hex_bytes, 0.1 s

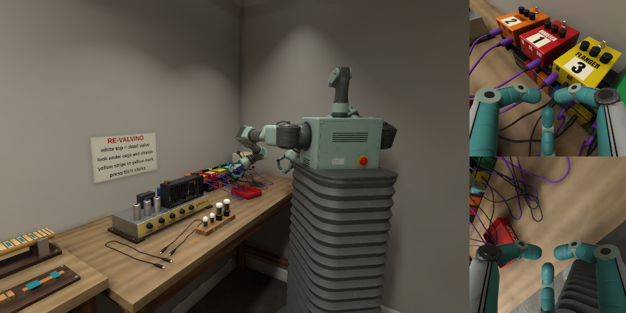R 296 352 1489, -44 87 21, 79 49 -37, 20, tips 0 -18 133, 15 9 132, -15 9 133. L -28 387 1578, -85 52 -13, -42 -49 77, 20, tips 0 18 132, 16 -9 132, -16 -9 132. Base. Camera 482, 0 17 98, 100 -1 0

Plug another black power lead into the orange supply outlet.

7AB7F57E07BB7A6749DB480080080080080080080080080086B7EB77D8357E47E3DAE800800800800800800800800800800800800
